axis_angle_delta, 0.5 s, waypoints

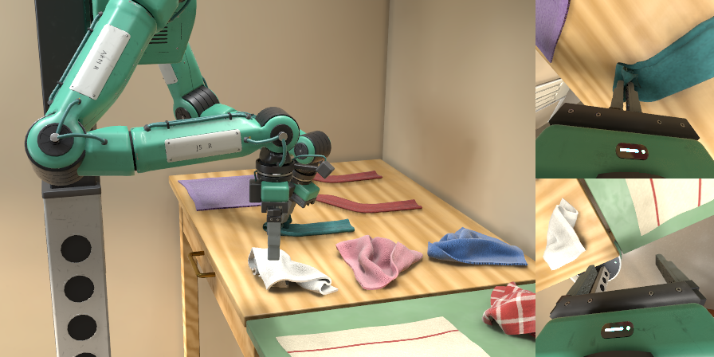R 223 -458 309, -2 1 -100, -25 -97 0, 110. L 374 3 181, -24 34 -91, 52 -74 -42, 6. Base. Camera -136 -1748 846, 25 92 -30, 97 -26 0

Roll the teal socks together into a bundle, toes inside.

right position: 0.0 0.0 0.0
left position: 0.4 -0.7 -1.7; rotation: 0.82 0.57 -0.04 5.0; gripper: 0.5
base: 0.0 0.0 0.0
